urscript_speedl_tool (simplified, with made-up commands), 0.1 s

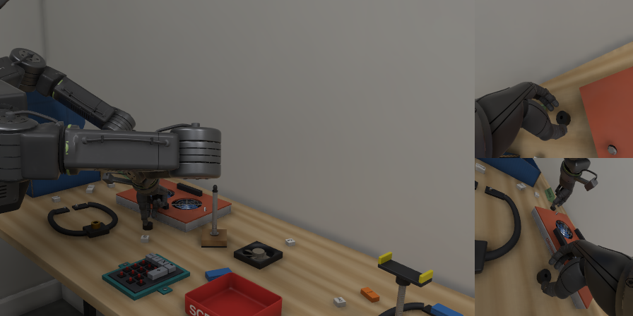R -205 599 1334, 0 100 0, 14 0 99, 31, tips 13 19 104, 20 62 105, 5 63 105, -8 34 55, -18 33 50. L -268 598 1622, 0 100 0, -29 0 -96, 33, tips 13 -17 105, 20 -62 105, 5 -63 105, -8 -33 55, -17 -33 50. Base. Camera 629, 1 31 95, 100 -3 0

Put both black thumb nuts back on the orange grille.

right: speedl(in_tool([-0.002, -0.003, 0.044, 0.00, 0.00, 0.00]), a=5)
right: rq_move(143)
right: set_thumb([0.000, 0.000, 0.000])
right: set_index([0.000, 0.000, 0.000])
right: set_middle([0.000, 0.000, 0.000])
right: set_ring([0.000, 0.000, 0.000])
right: set_little([0.000, 0.000, 0.000])
left: speedl(in_tool([0.000, 0.006, 0.036, 0.00, 0.00, 0.00]), a=5)
left: rq_move(143)
left: set_thumb([0.000, 0.000, 0.000])
left: set_index([0.000, 0.000, 0.000])
left: set_middle([0.000, 0.000, 0.000])
left: set_ring([0.000, 0.000, 0.000])
left: set_little([0.000, 0.000, 0.000])
set_base([0.000, 0.000, 0.00])
